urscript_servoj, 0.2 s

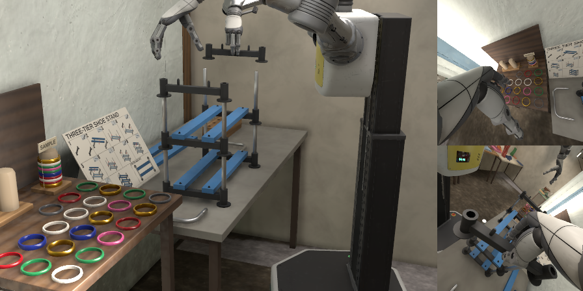R joints 95 100 -97 117 -43 59 113, 435 -285 474, 2 -2 -100, 5 100 -2, 16, tips 15 29 134, 25 62 136, 6 61 134, -11 47 60. L joints 88 93 -64 93 -90 86 -141, 572 433 582, -14 -4 -99, -94 -31 14, 104, tips 9 10 133, 25 -112 135, 6 -113 135, -11 -113 131. Torso joints 741. Base. Camera 356 2009 809, 6 -95 -31, -100 -7 0
servoj([1.6630, 1.7408, -1.6988, 2.0442, -0.7490, 1.0322, 1.9689]) # right
rq_move(215) # right
set_thumb([0.015, 0.029, 0.134]) # right
set_index([0.025, 0.062, 0.136]) # right
set_middle([0.006, 0.061, 0.134]) # right
set_ring([-0.011, 0.047, 0.060]) # right
servoj([1.5390, 1.6313, -1.1160, 1.6241, -1.5768, 1.5012, -2.4636]) # left
rq_move(0) # left
set_thumb([0.009, 0.010, 0.133]) # left
set_index([0.025, -0.112, 0.135]) # left
set_middle([0.006, -0.113, 0.135]) # left
set_ring([-0.011, -0.113, 0.131]) # left
set_torso([0.741])
set_base([0.000, 0.000, 0.0000])

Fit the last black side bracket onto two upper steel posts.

servoj([1.6896, 1.6829, -1.6853, 2.0865, -0.8196, 0.9089, 2.1831]) # right
rq_move(252) # right
set_thumb([0.012, 0.054, 0.126]) # right
set_index([0.023, 0.048, 0.131]) # right
set_middle([0.006, 0.051, 0.128]) # right
set_ring([-0.011, 0.046, 0.061]) # right
set_base([0.000, 0.000, -0.0001])
